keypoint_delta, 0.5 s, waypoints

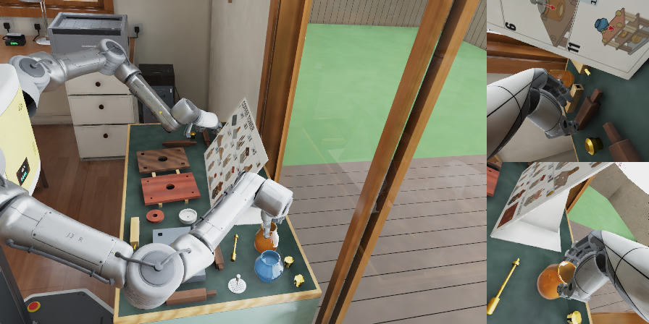R 144 781 791, 0 100 0, 30 0 96, 40, tips 14 22 134, 26 78 135, 7 79 135, -11 44 69. L -88 805 1380, -15 74 65, -97 0 -23, 38, tips 14 -23 134, 25 -78 136, 7 -78 136, -11 -43 71. Base. Camera 866, 5 57 82, 100 -9 0

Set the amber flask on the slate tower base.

R422455482515499511486500486t501520496i499489498m500489497r500501494 L500500500495500499504499501t500500500i500500500m501500500r500500500 B500500500
